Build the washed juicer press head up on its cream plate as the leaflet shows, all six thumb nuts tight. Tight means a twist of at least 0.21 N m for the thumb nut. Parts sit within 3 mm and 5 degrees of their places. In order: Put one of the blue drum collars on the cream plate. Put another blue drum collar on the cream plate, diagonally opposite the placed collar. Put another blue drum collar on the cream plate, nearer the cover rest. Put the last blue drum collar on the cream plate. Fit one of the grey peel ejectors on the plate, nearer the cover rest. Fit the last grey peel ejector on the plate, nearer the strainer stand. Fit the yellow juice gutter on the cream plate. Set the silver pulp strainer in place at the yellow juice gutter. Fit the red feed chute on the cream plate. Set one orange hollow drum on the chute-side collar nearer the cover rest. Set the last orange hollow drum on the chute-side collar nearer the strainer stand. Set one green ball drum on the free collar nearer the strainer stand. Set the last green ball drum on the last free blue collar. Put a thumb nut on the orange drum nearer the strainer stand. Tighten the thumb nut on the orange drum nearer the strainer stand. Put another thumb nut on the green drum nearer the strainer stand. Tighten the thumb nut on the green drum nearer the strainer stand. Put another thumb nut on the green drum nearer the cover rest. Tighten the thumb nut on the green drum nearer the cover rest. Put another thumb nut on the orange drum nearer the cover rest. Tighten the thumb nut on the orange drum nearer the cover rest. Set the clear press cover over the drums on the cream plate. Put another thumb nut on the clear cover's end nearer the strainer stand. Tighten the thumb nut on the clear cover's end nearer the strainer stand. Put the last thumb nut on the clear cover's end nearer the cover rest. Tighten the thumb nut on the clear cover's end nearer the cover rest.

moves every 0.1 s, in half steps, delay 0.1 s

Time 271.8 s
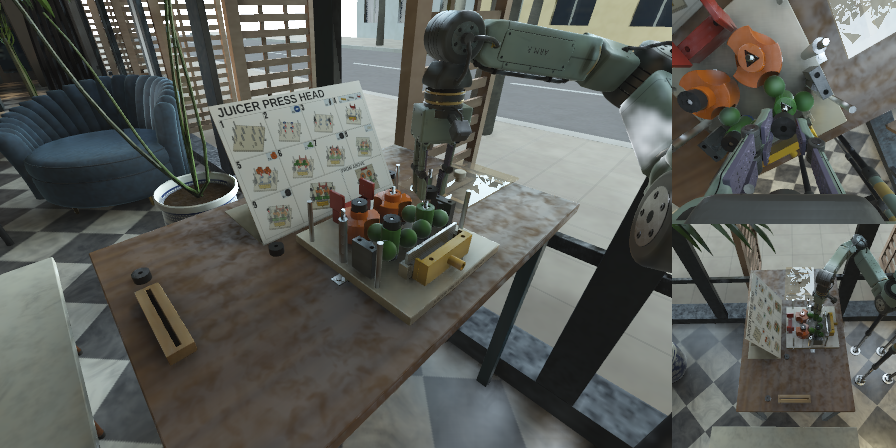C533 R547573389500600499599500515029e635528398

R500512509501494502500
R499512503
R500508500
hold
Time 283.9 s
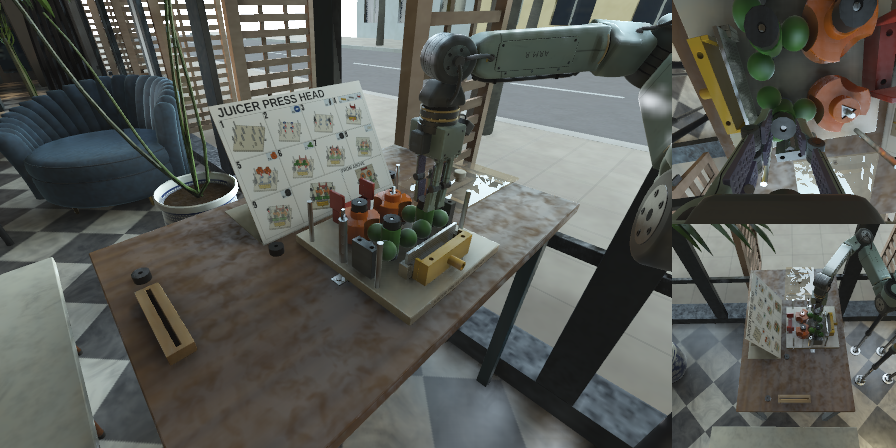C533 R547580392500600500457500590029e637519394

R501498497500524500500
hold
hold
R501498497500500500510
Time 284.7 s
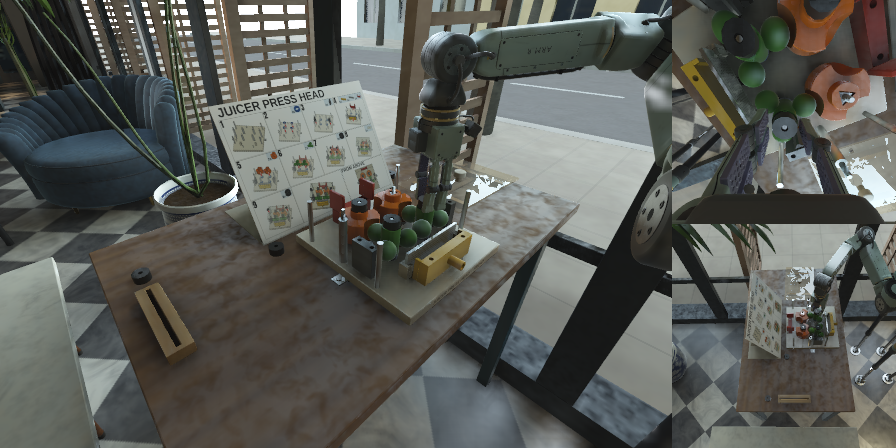C533 R547580391501600500472500596039e637516392

R501500502500484500500
R500500500500464500500
R499500498500432500500
R500500500500404500500e498546519
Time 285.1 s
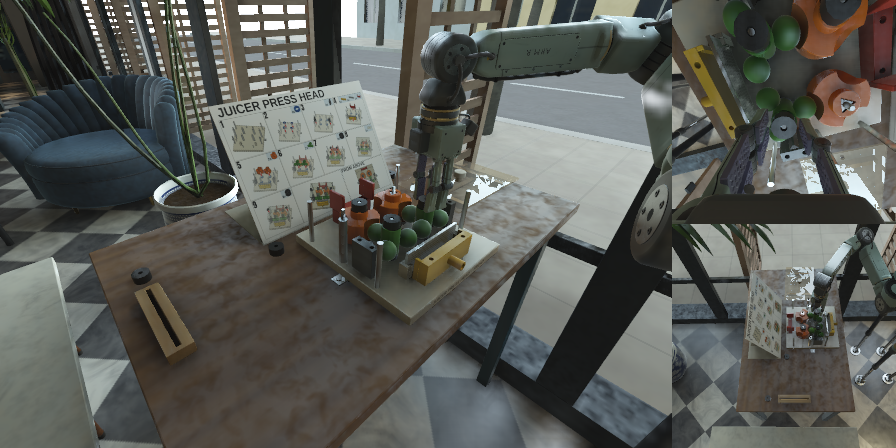C533 R547580392500600500453500588039e637517393

R500500500500394500500
R500502500499390498500
R500502500499390498500
R500500500500388500500e491546515
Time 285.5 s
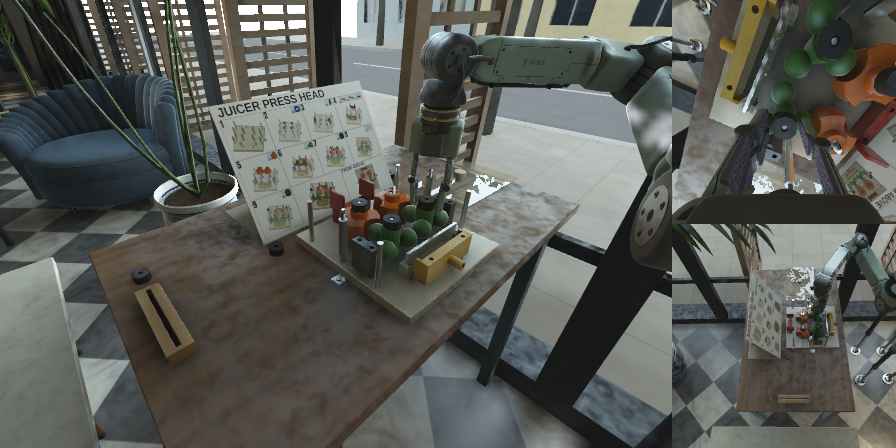C533 R547580392501600500404501528039e636527397

R500500500500388500500e497526508
R500500500500390500500e498504501
R500500500499388498500e496502502
R500500500499388498500e500496500
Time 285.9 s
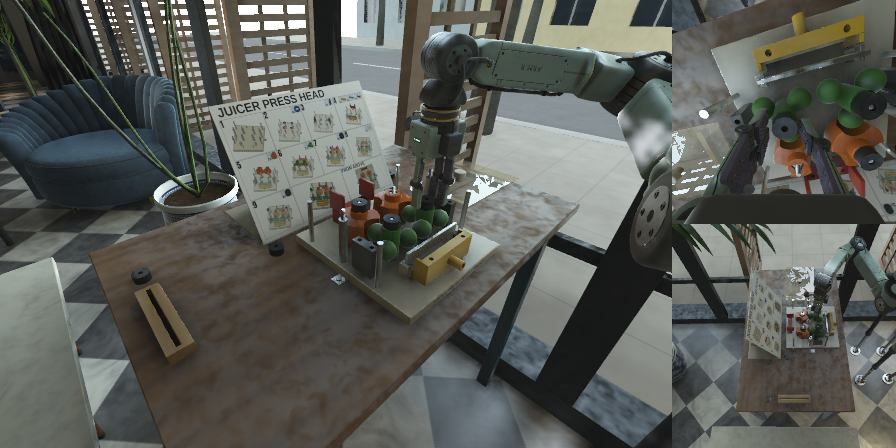C533 R547580392500600501415501448039e636532399

R500500500498390501500
R500500500498392501500e504498498
R499500498500390500500e497496499
R500500500500388500500e499494498
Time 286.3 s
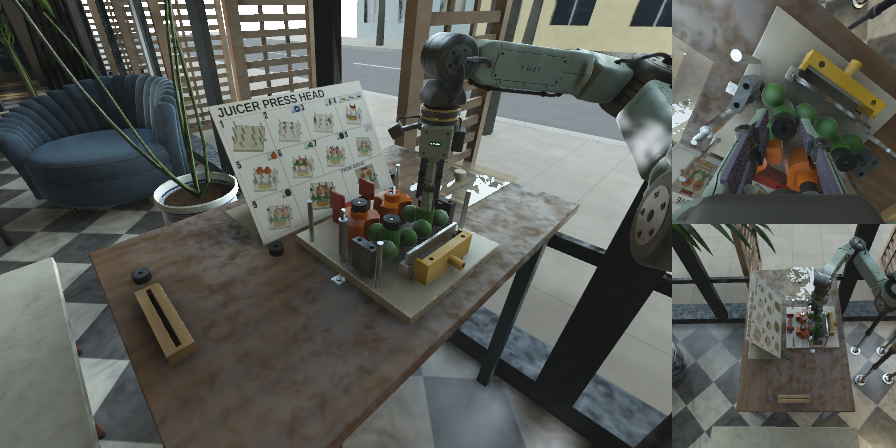C533 R547580392500600500481500402039e636533399

R500500500500388500500e502498499
R500500500500390500500e498502501
R500500500500390500500e502498499
R500500500500390500500
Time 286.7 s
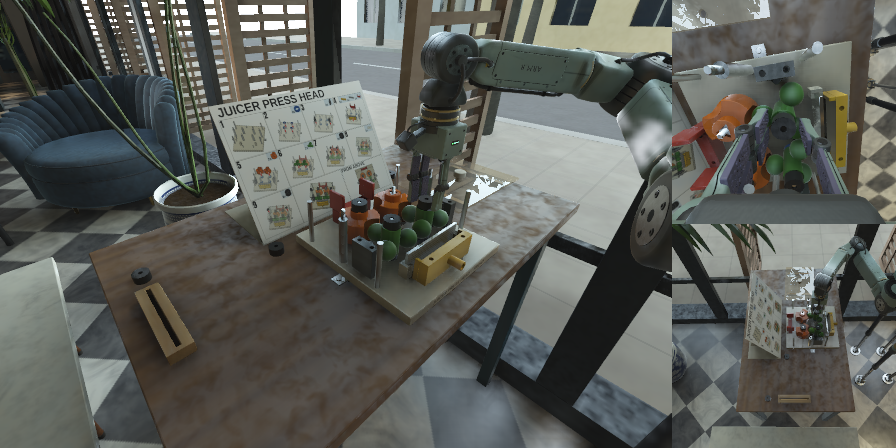C533 R547580391500600500561500420039e636533399

R500500500500390500500e499494498
R500500500499390498500
R500500500499392498500e500496500
R498500501498390501500e504496498
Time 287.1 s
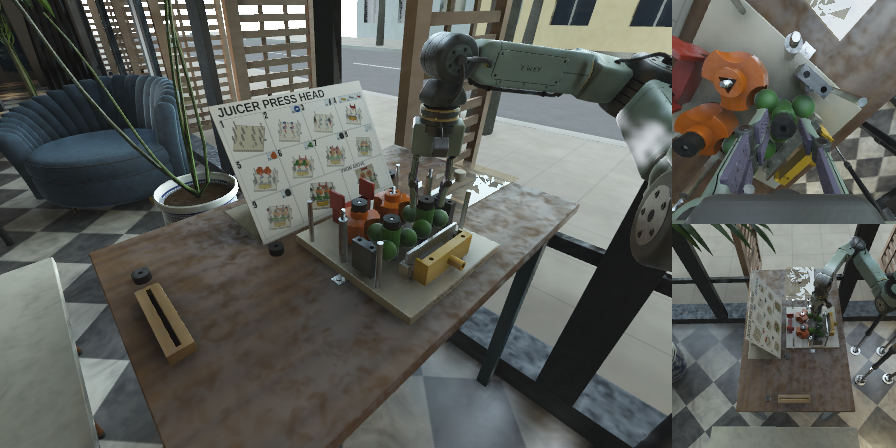C533 R547580391500600500600500492039e636533399

R500500500500390500500e498504501
R500500500500394500500e497496499
R500502500500420500500
R500500500500448500500
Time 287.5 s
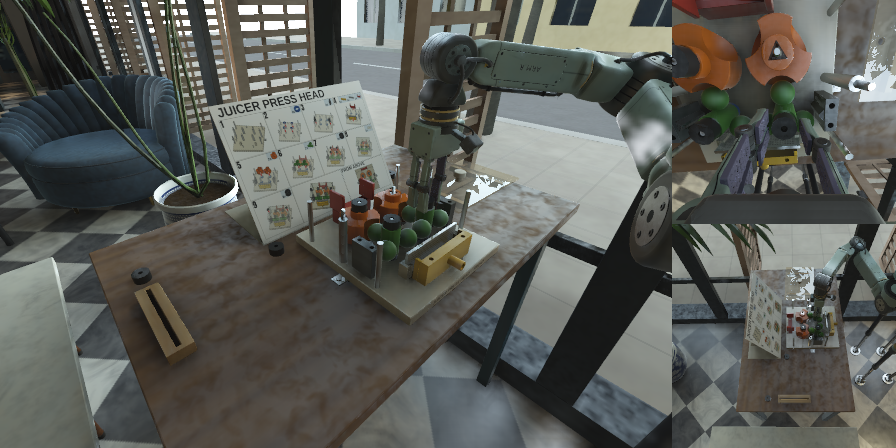C533 R547580392500600500576500564039e636533399

R500502500500476500500
hold
hold
R500500500500500500481
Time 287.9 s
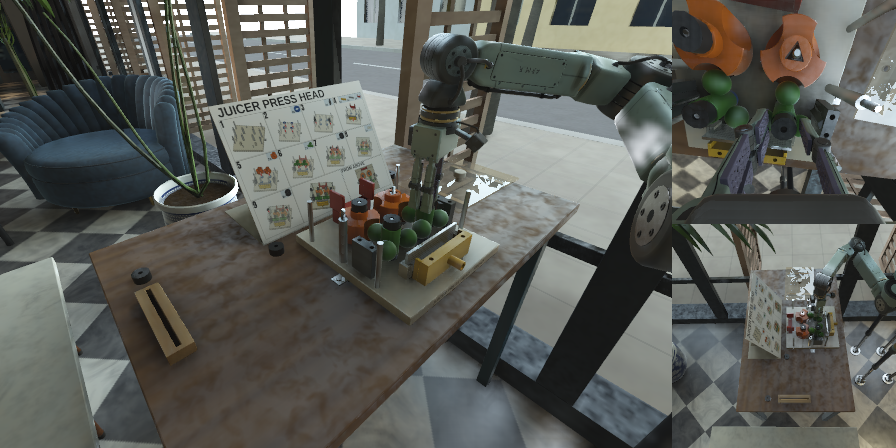C533 R547580392500600500565500576039e635534399

hold
hold
hold
hold
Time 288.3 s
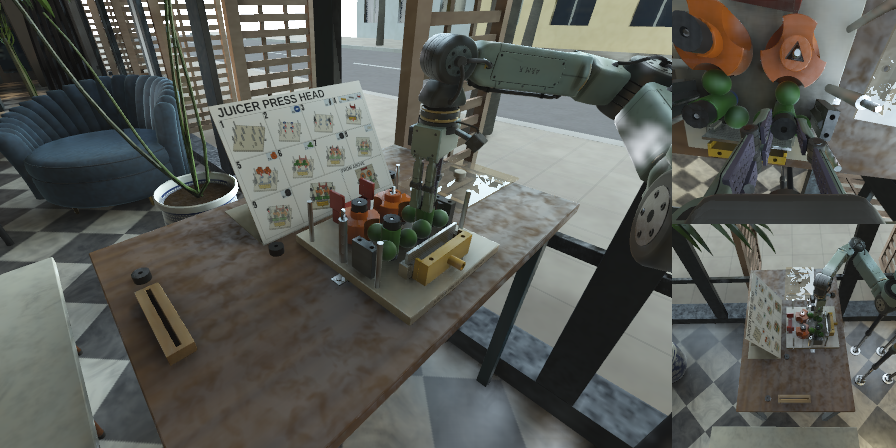C533 R547580392500600500565500576030e635534399

hold
R500500500500502500500
R500500500500516500500
R500500500500536500500
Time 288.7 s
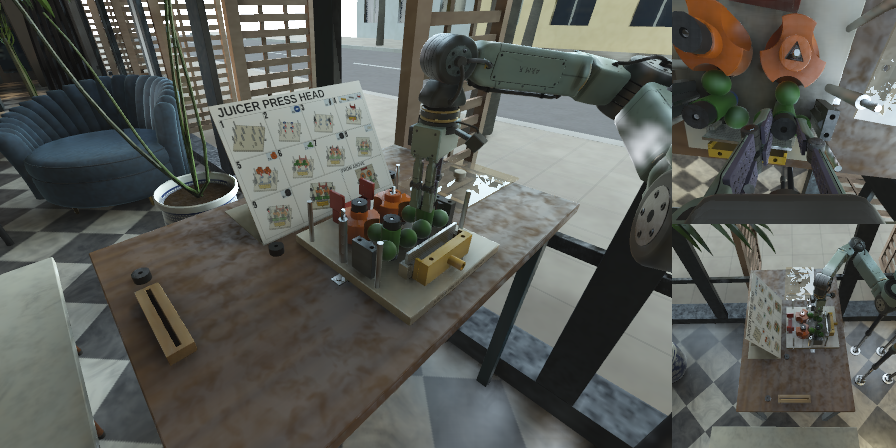C533 R547580392500600500566500575030e635534399

R500500500500568500500e507468490
R500500500500596500500
R500500500500608500500
R500498500500608500500
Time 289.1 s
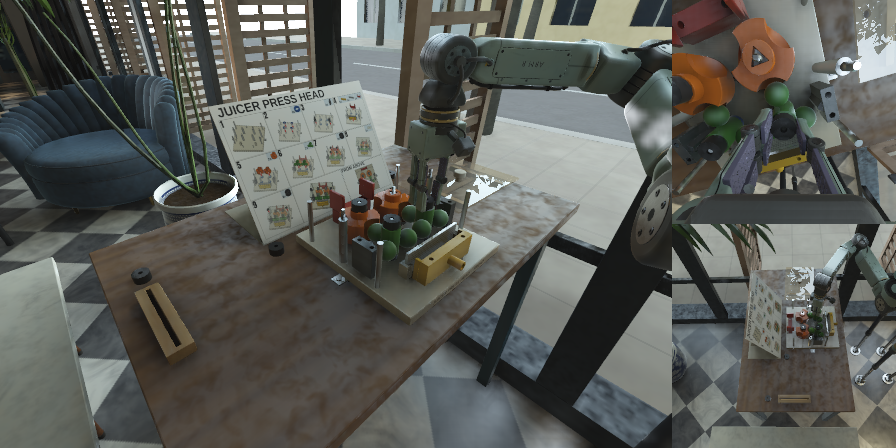C533 R547580392500600500596500527029e636528397

R500498500500610500500
R500498500502612499500e503480492
R500498500502610499500
R500498500500612500500e500500500
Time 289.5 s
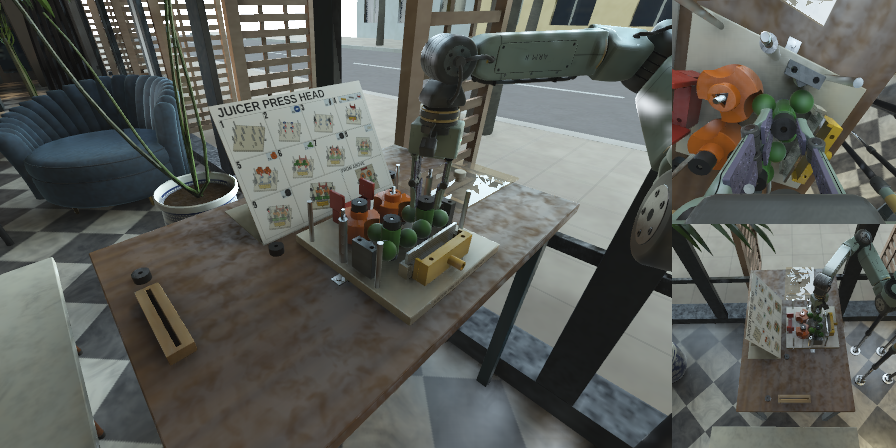C533 R547580391500600500585500448029e637521395

R500498500500610500500e500500500
R500498500500610500500e501506502
R500498500502610499500e500498500
R500498500502610499500e499504503
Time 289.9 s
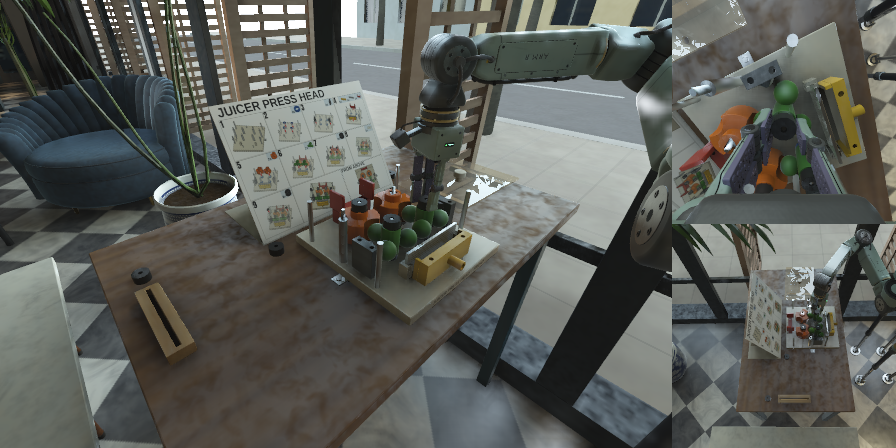C533 R547580391500600500518500402029e637521394

R500498500502610499500e499492498
R500498500503610501500e502500499
R500498500503612501500e503494497
R502498499500610500500e498502501
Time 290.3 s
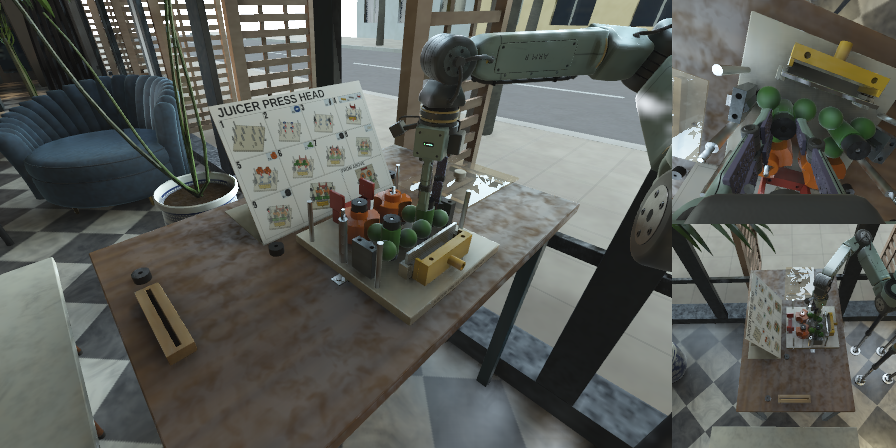C533 R547580391500600500439500420029e637521395

R502498499500608500500e499496498
R502498499500610500500e498502501
R502498499500610500500e499496498
R502498499500610500500e499506503
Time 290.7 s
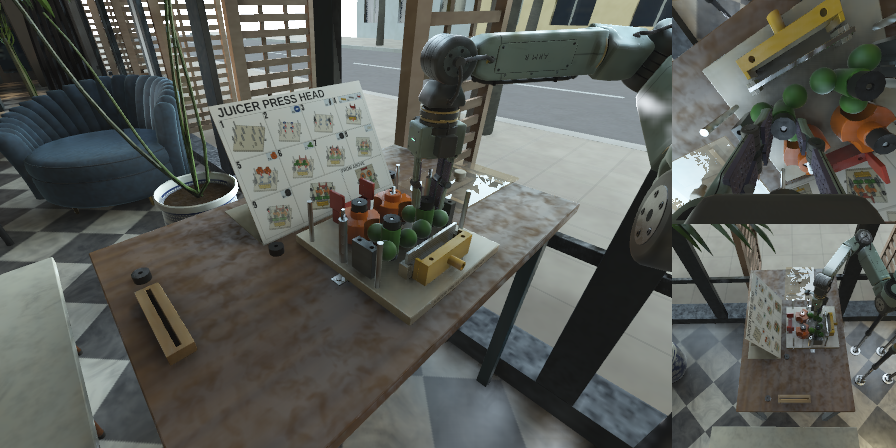C533 R547580392500600500401500490029e637521394

R502498499500612500500e499496498
R502498499500610500500e498502501
R502498499500610500500e499496498
R502498499500604500500
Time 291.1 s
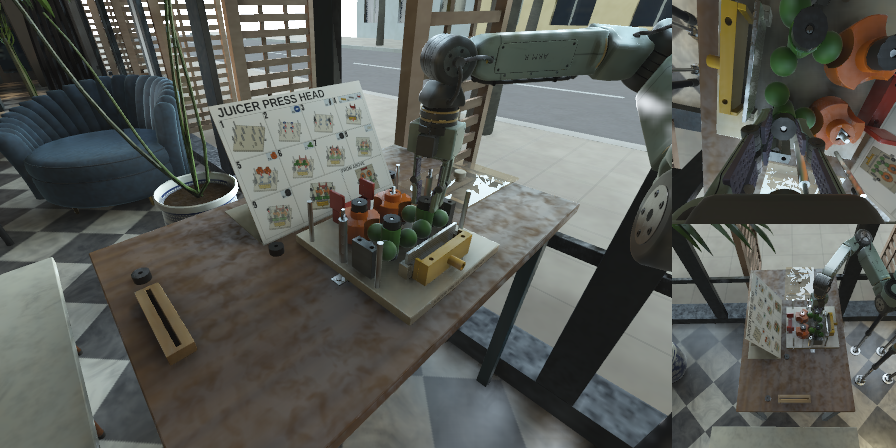C533 R547580392500600500426500567029e637521395

R502498499500582500500
R502498499500552500500
R502498499500526500500
hold
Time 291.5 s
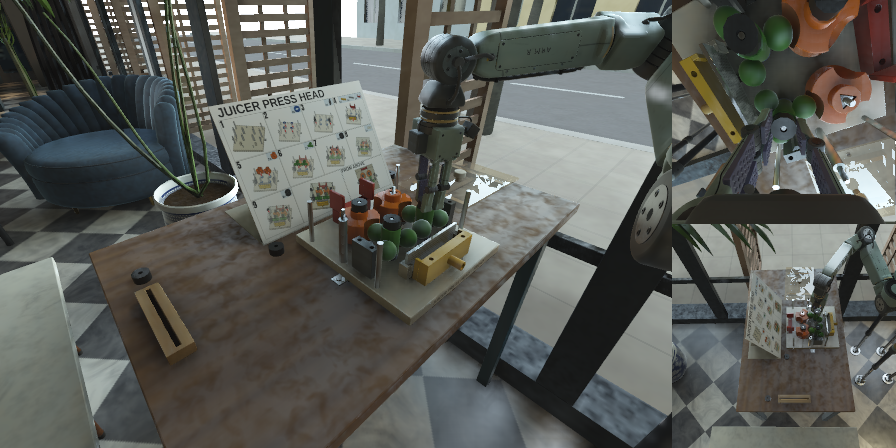C533 R547580392500600500470500595029e637515392

hold
R502498499500500500510
hold
hold
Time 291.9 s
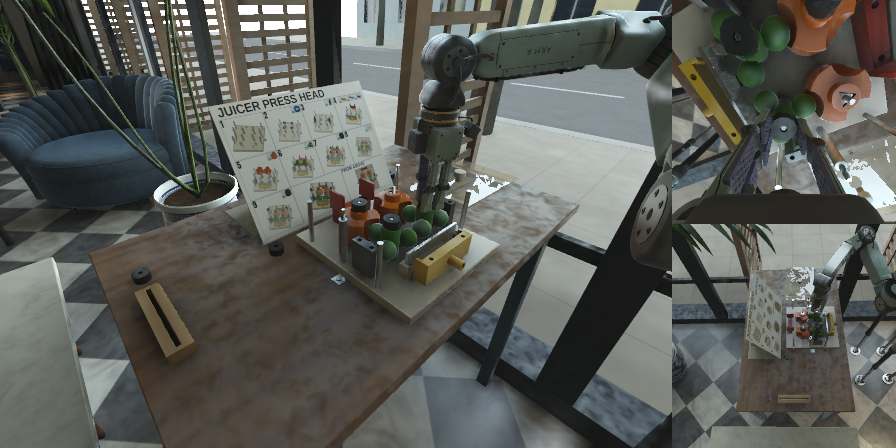C533 R547580392500600500471500596032e637515392

hold
R498500501500496500500
R498500501500482500500
R500500500500464500500e498520510
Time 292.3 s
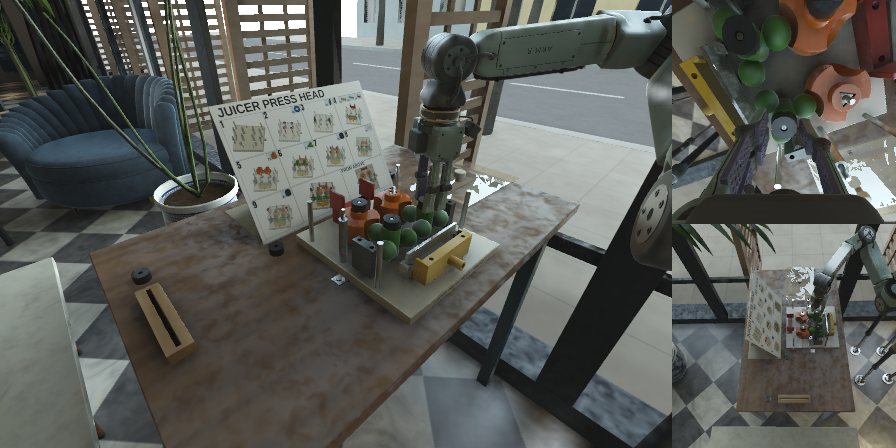C533 R547580392500600500469500595040e637515392

R500500500500434500500
R500500500500410500500
R500500500499396498500e496546520
R500500500500396500500
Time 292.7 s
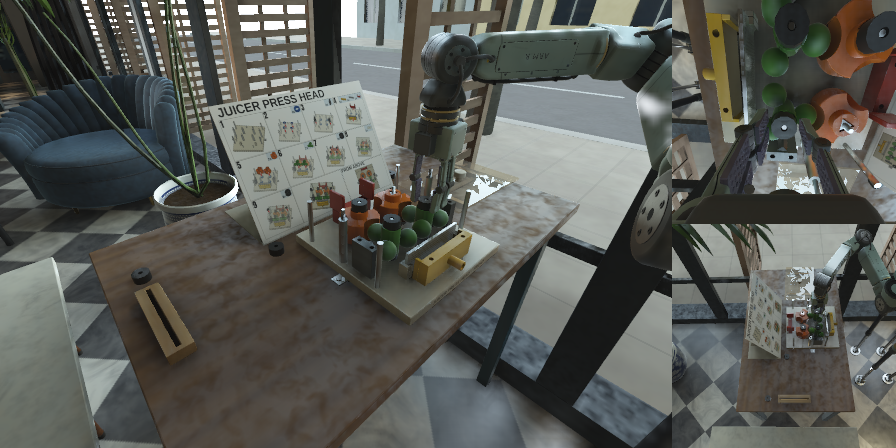C533 R547580392500600500424500565039e637521395

R499500498500396500500
R500500500500396500500
R500500500500396500500
R500502500500394500500e497512503
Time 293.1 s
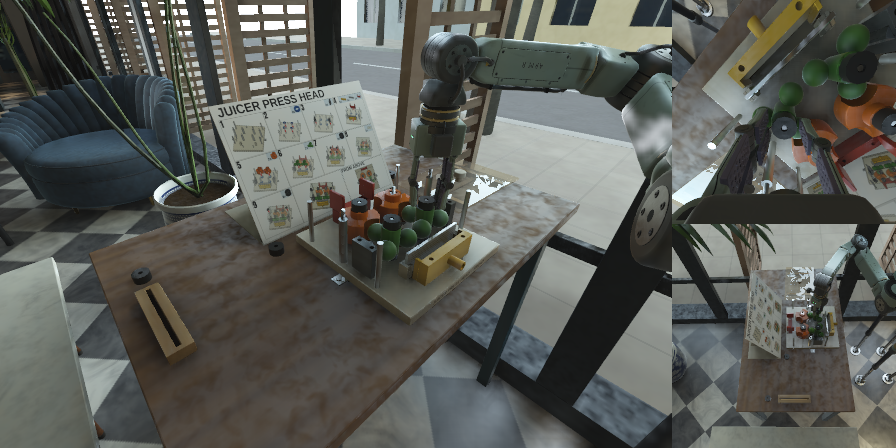C533 R547580392500600500400500492039e636530398

R500500500500392500500
R500500500499394498500e495510504
R500500500499396498500e500494500
R500500500500396500500
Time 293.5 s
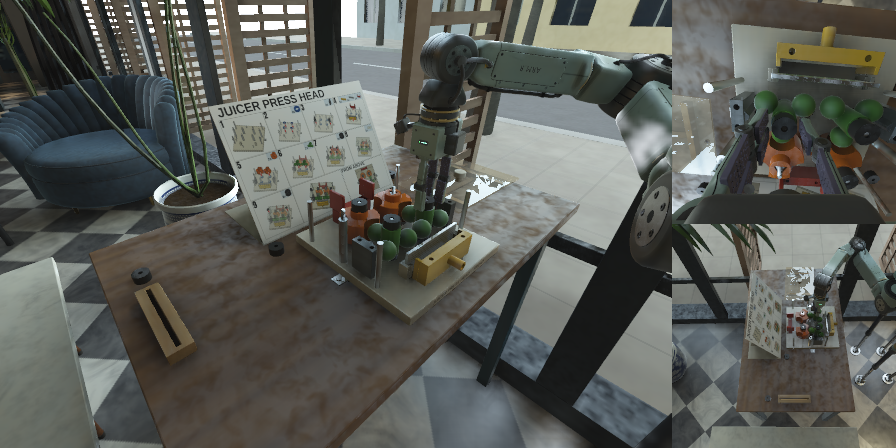C533 R547580392501600500437500423039e636533399

R500500500500396500500e504496498
R500502500500396500500e501494497
R500500500500394500500e498504501
R499498498498394501500e502498499
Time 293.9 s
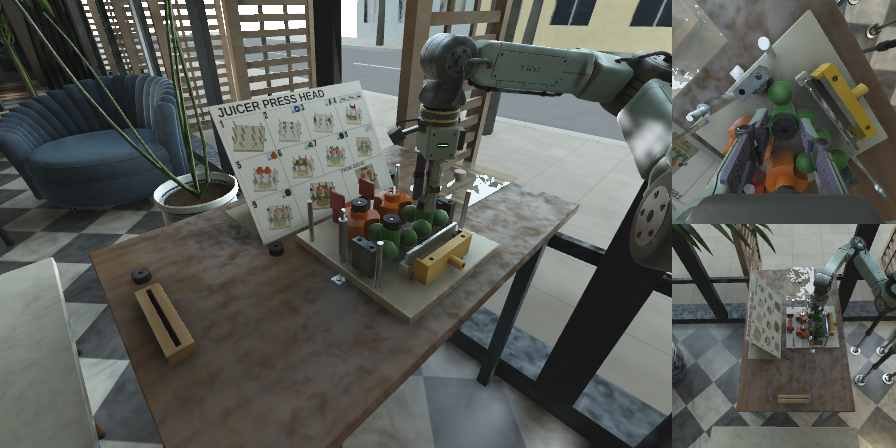C533 R547580392500600500511500401039e636532399

R500500500500396500500
R500500500500394500500e499494498
R500500500499394498500e500496500
R500500500499396498500e500496500
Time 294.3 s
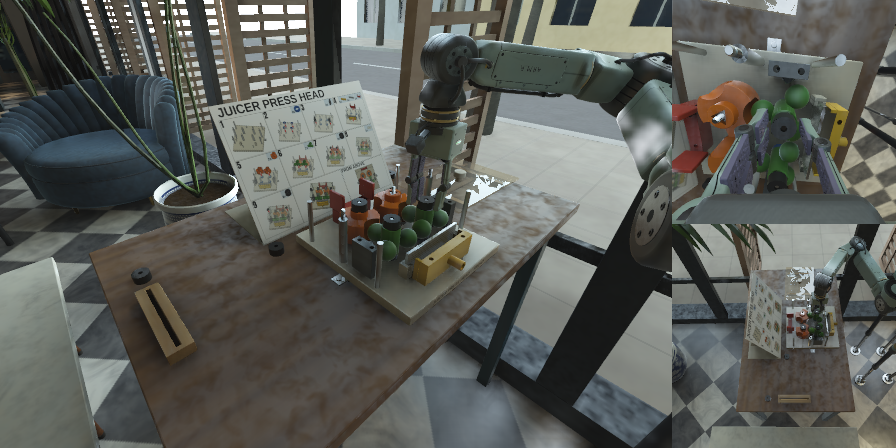C533 R547580392500600500578500438039e636533399

R500500500498394501500e504498498
R500500500500398500500
R500500500500422500500e499508503
R500502500500450500500e502482495
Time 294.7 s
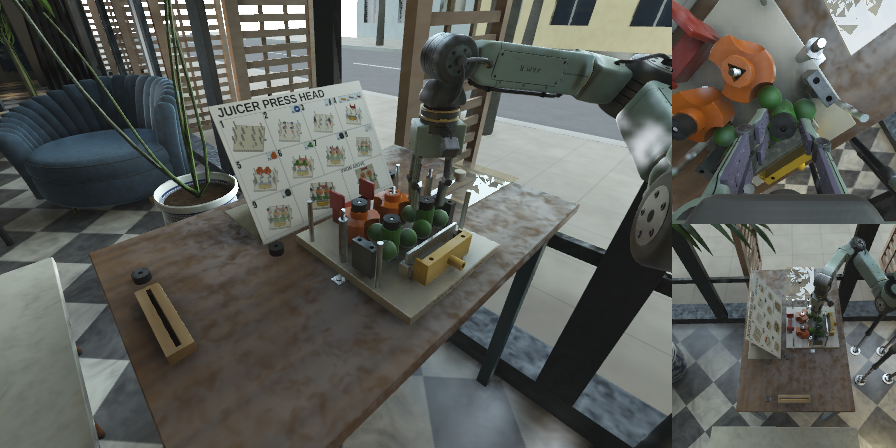C533 R547580391500600500600500509039e636533399

R500502500500474500500
R500500500
hold
R500500500500502500481
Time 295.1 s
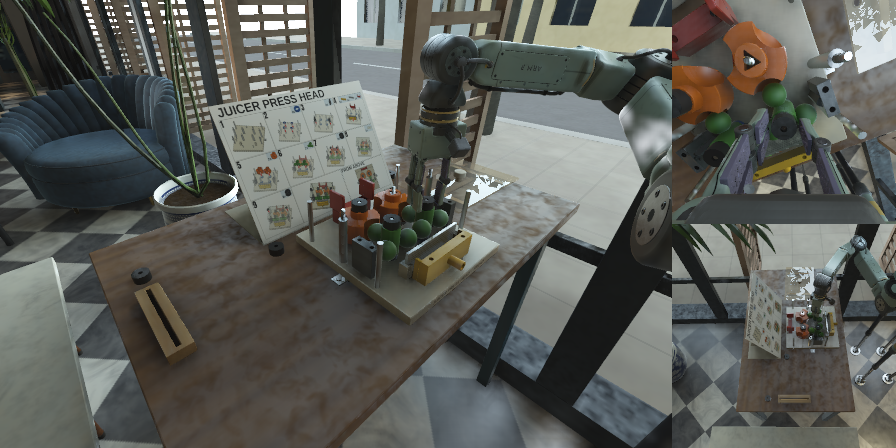C533 R547580392500600500597500525039e636531398

hold
hold
hold
hold
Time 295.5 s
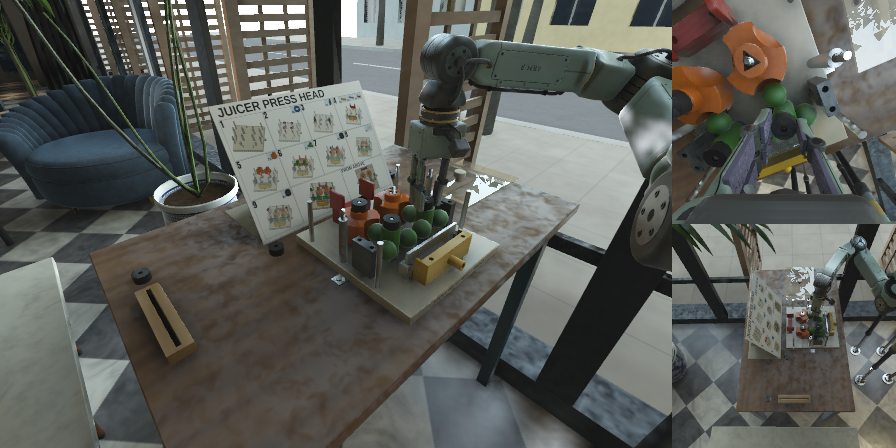C533 R547580391500600500597500524030e636531398

hold
R500500500500502500500
R500500500500516500500
R500500500500536500500
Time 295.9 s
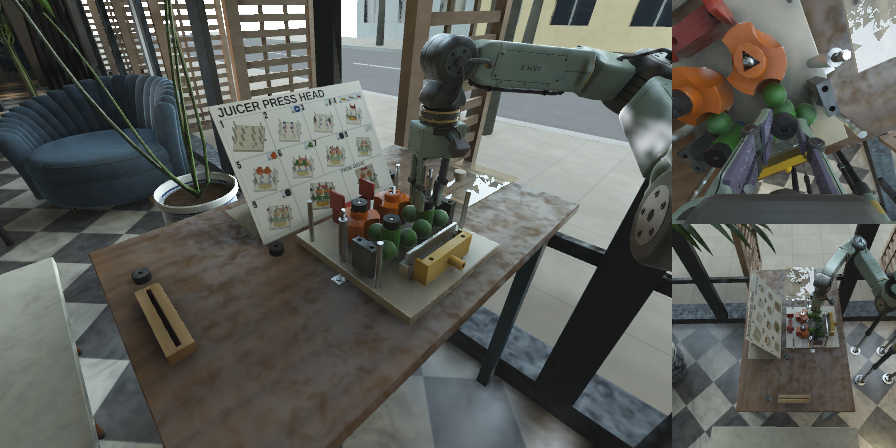C533 R547580391500600500597500522029e636531398

R500500500500564500500e504468489
R500500500500590500500
R500500500500602500500
R501500502500606500500
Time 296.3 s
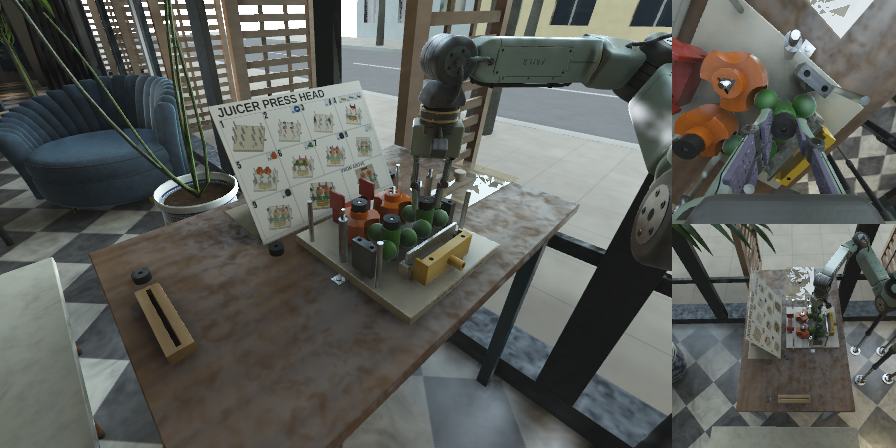C533 R547580391500600500595500469029e637525396

R501500502502608499500e501484493
R501500502502606499500e500492496
R500500500500606500500e501504502
R500500500500604500500e500496500
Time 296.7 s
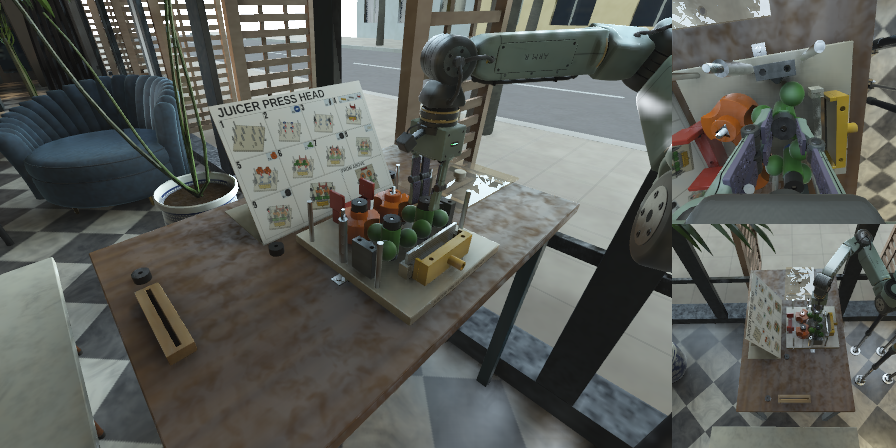C533 R547580391500600500544500410029e637520394

R503500501502604499500e500498500
R503500501502606499500e501496497
R502500499502604499500e500502500
R502500499502604499500e500500500
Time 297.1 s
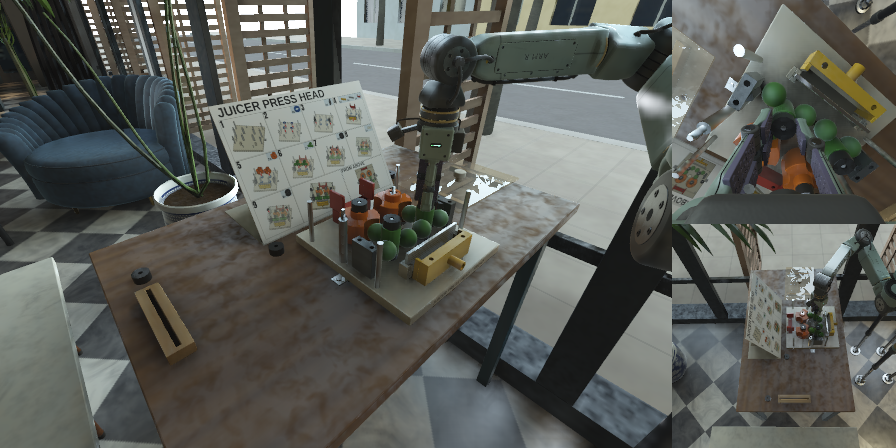C533 R546580392500600500467500406029e637520394

R502500499502606499500e501504502
R502500499502606499500e500498500
R502498499502606499500e503490497
R502498499502604499500e500498500
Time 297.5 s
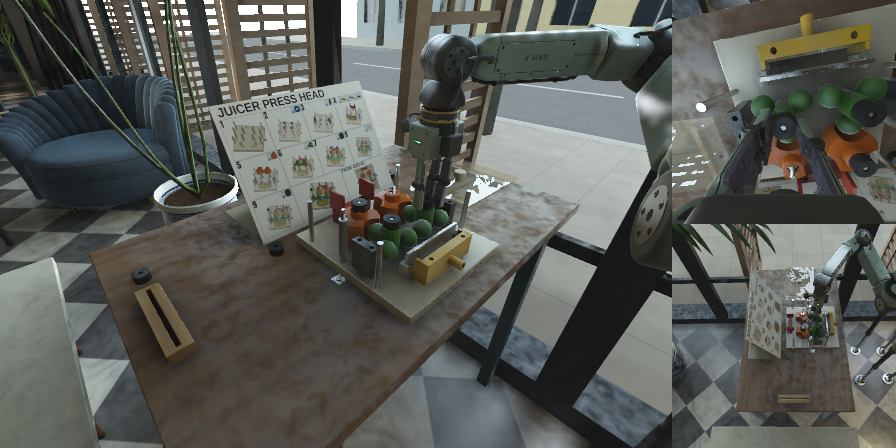C533 R547580392500600500410500457029e637521395

R502498499500606500500e497498499
R502498499499604498500e496500502
R501498497499608498500e498498501
R500498496500604500500e497506503
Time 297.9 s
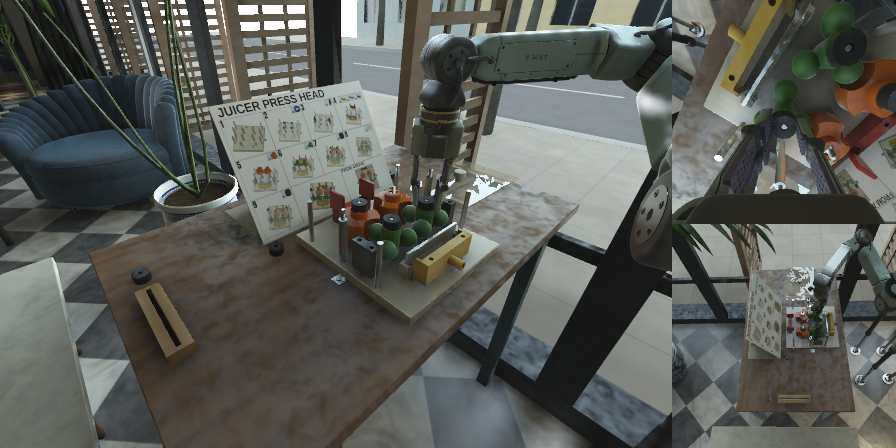C533 R547580392500600501406500533029e637520394

R500498496500580500500
R499498498497554499500
R502498499497528499500
R502498499499510498500
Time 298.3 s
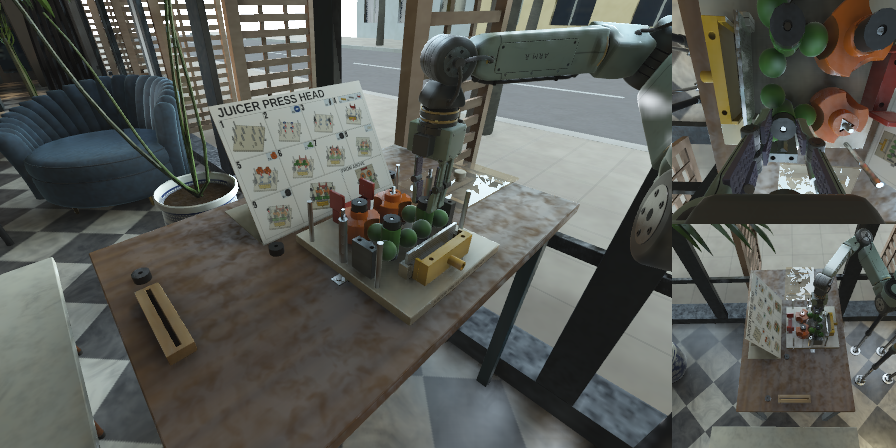C533 R546580392500600500434500575030e637520394

hold
hold
R502498499500516500500e500500500
R502498499500532500500
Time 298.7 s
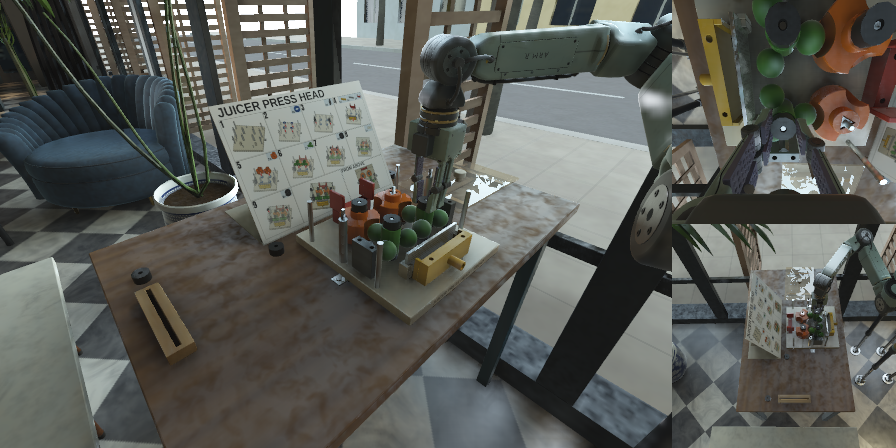C533 R547580392500600501436500577029e637519394

R501498497500538500500
R501498497497538499500
R499498498497524499500
hold
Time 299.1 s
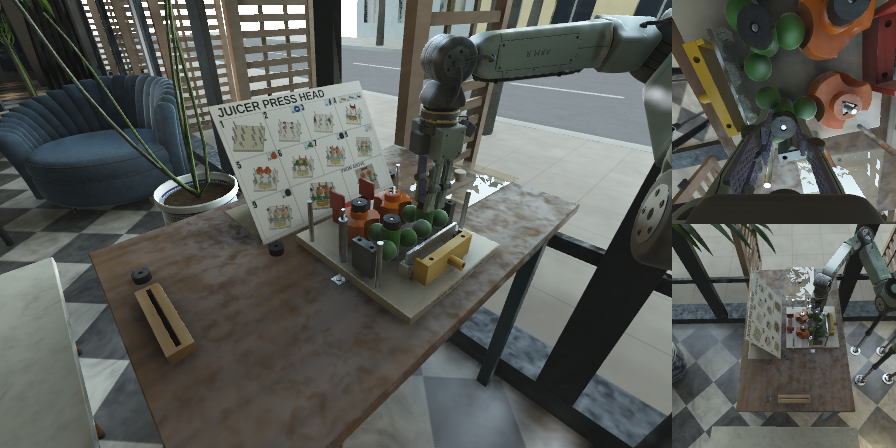C533 R547580392501600500457500591029e637517393

hold
R499498498500502500515
hold
hold
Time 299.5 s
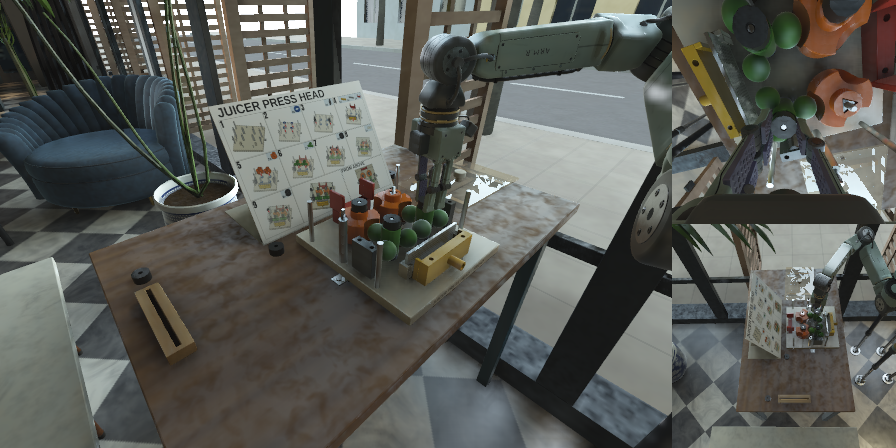C533 R547580392501600500459500591031e637516393

hold
hold
hold
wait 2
R500488500
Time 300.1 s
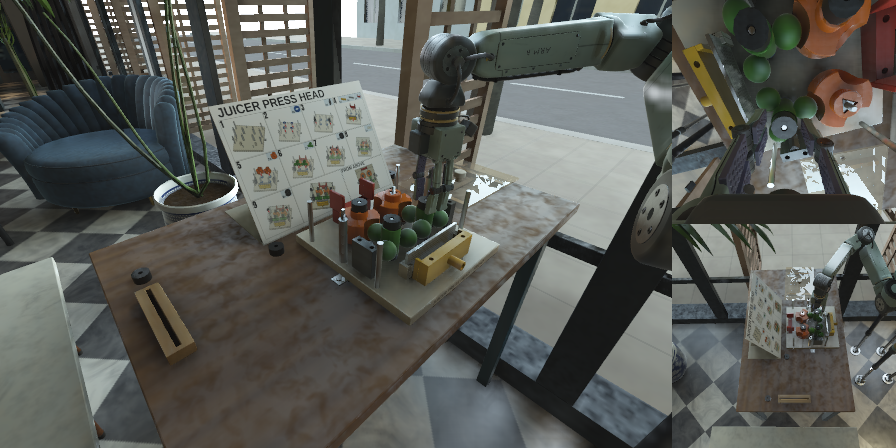C533 R547580392501600500459500591044e637516393

R497474499500498500500
R493466499500488500500
R487464500500474500509
R478470499500454500500
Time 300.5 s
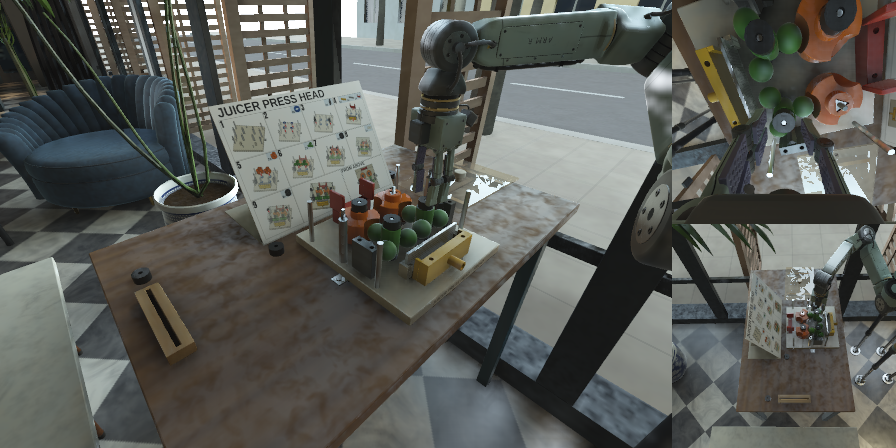C533 R546574391501600500453500588044e636514392

R468478497500438500500
R463484497500428500500e460526527
R461490496500426500500e458530528
R462492498500426500500e456526524
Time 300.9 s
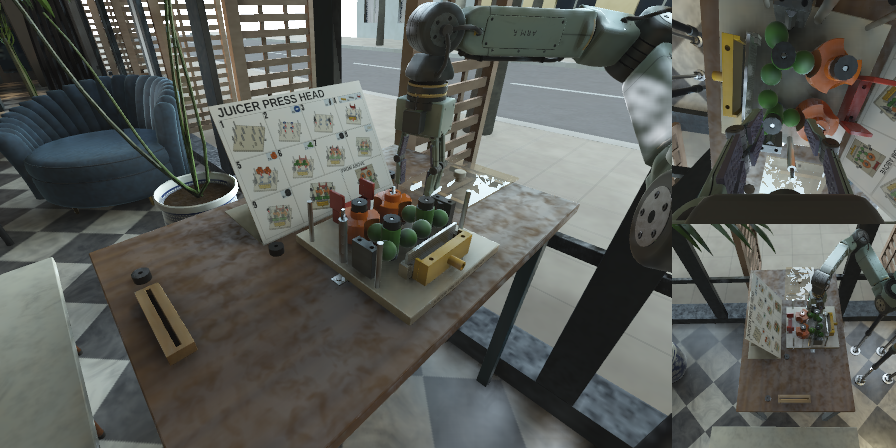C533 R539570391501600501418500557053e630517396

R462492498500426500500e455524523
R461492496500424500500
R463496495500424500500
R461496496500424500500
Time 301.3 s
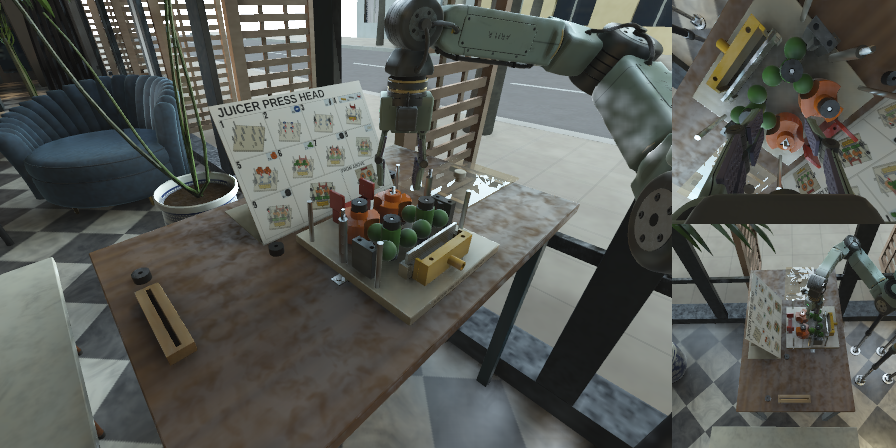C533 R530568390500600500400500504053e620522401

R462496498500426500500
R462496498500424500500e464494503
R463498497500424500500e465490501
R463498497501426502500
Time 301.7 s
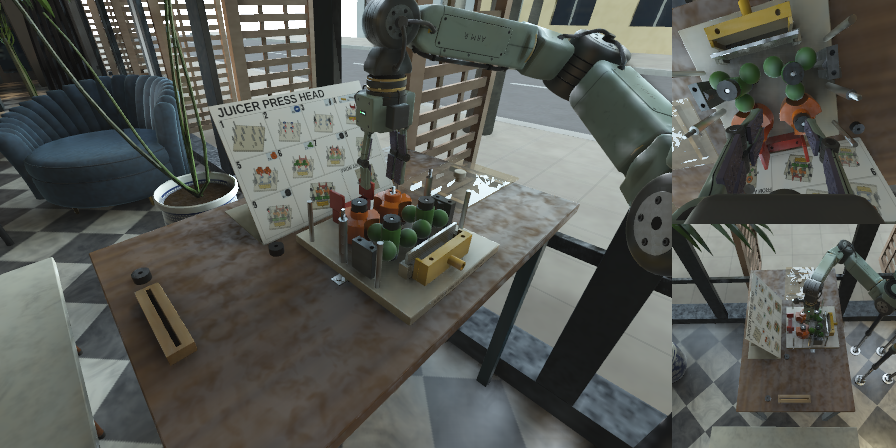C533 R522567390501600500414501449053e610525404

R461500496499424503500
R462500498500424500500e464490499
R461500496500424500500e465486496
R463498495500426500500
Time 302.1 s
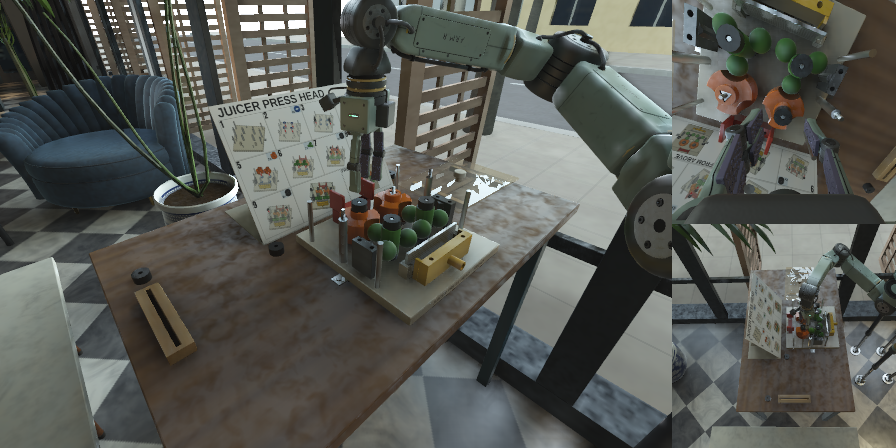C533 R514567389500600500455500411053e602525404

R462500498500424500500
R462500498501424502500e463496497
R461502496501424502500e469488494
R461500496500424500500
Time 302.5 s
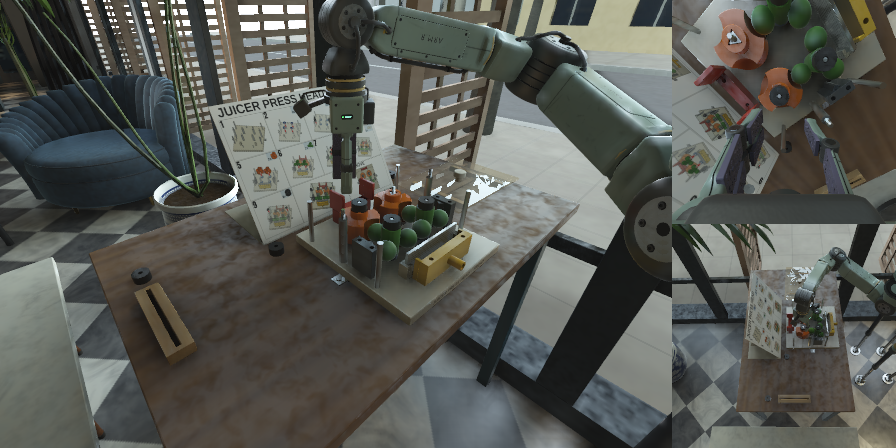C533 R505567388500600500511500401053e593525404

R462502498500424500500
R463504497500426500500
R463502495501424502500e467490491
R463502497501426502500e471484489
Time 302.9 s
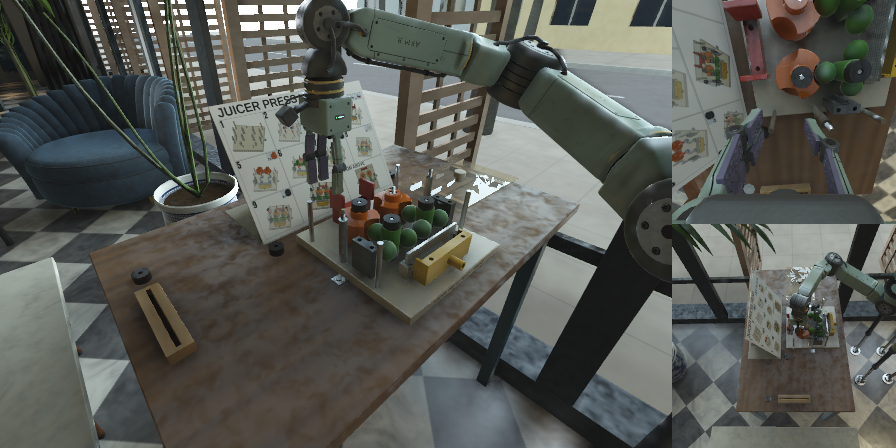C533 R497568387500600500563500422053e584527404

R462502498500424500500
R462504498500424500500
R461506496500424500500
R463506495501424502500
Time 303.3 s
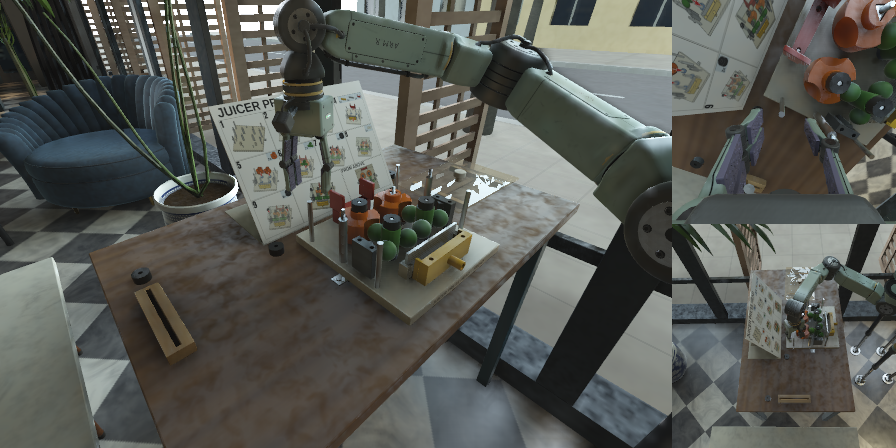C533 R489568387500600500595500468053e576527402

R461506496501424502500e470492487
R462506498500424500500e471486485
R462506498500422500500
R463510497500426500500
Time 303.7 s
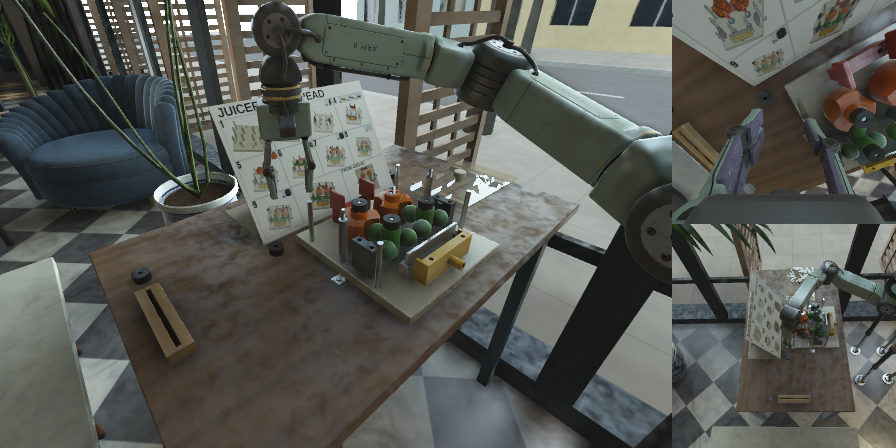C533 R480570386501600499597500526053e569526399

R462512498501426502500
R463514497501430502500
R470520496501440502500
R481542498501460502500
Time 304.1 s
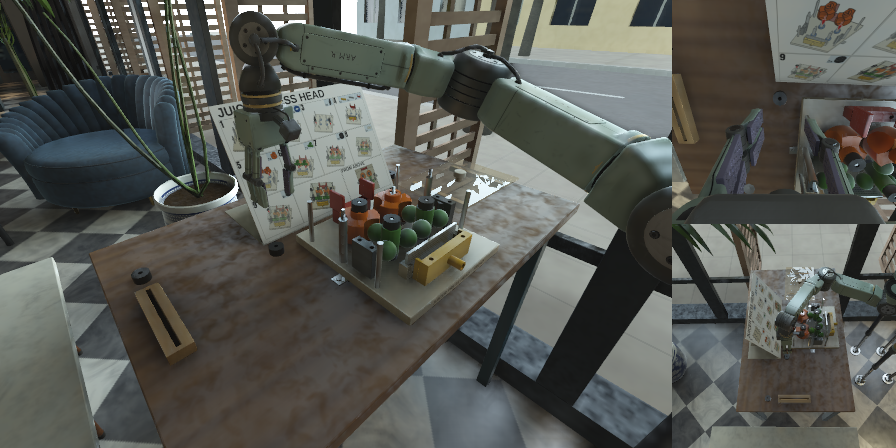C533 R472572386500600500570500571053e561530396

R491562500500482500500
R498570501
R500566500
R500554500
